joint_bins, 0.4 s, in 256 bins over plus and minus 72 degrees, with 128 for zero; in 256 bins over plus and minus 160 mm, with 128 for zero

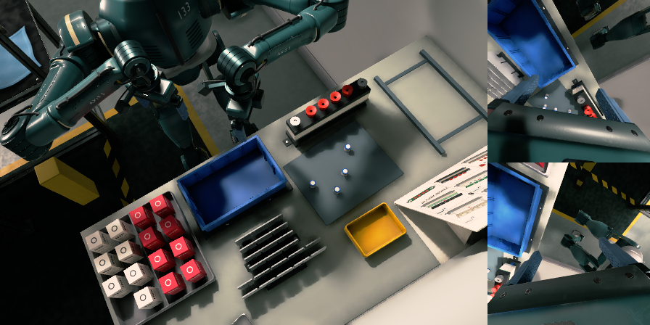R joints 106 34 -74 125 116 -102 143, 293 -94 221, -1 0 -100, -73 -69 1, 110. L joints 102 29 -77 99 104 -106 -57, 423 92 225, 0 0 -100, -76 65 0, 110. Torso joints 354. Base. Camera 864 -10 1028, -38 5 -92, 41 90 -13

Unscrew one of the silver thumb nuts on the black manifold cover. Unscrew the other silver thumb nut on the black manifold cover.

128 128 128 128 128 128 128 255 128 128 128 128 128 128 128 255 128 167 142 148
